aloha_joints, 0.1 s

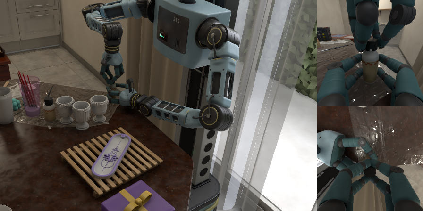R joints 62 51 -75 137 -107 98 -45, 311 -133 95, 0 0 -100, 61 -79 0, 0, tips 19 -3 130, 19 6 130, -19 4 131, -19 -6 129. L joints 25 34 -83 108 -140 -6 -100, 310 -130 44, 24 -97 -10, -97 -24 0, 26, tips 19 21 130, 19 -21 130, -19 -21 130, -19 21 130. Torso joints 661. Camera 942 1022 786, -52 -67 -52, -82 57 8
[0.437, 0.593, -1.449, 1.884, -2.451, -0.099, -1.748, 0.23, 0.019, 0.021, 0.130, 0.019, -0.021, 0.130, -0.019, -0.021, 0.130, -0.019, 0.021, 0.130, 1.074, 0.882, -1.304, 2.395, -1.874, 1.709, -0.779, 0.00, 0.019, -0.003, 0.130, 0.019, 0.006, 0.130, -0.019, 0.004, 0.131, -0.019, -0.006, 0.129, 0.661]

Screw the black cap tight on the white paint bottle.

[0.436, 0.591, -1.447, 1.883, -2.450, -0.096, -1.748, 0.10, 0.019, 0.009, 0.126, 0.019, 0.000, 0.122, -0.019, 0.000, 0.122, -0.019, 0.000, 0.122, 1.021, 0.869, -1.252, 2.395, -1.892, 1.740, -0.132, 0.00, 0.019, 0.020, 0.115, 0.019, -0.026, 0.106, -0.019, -0.030, 0.105, -0.019, 0.024, 0.107, 0.661]
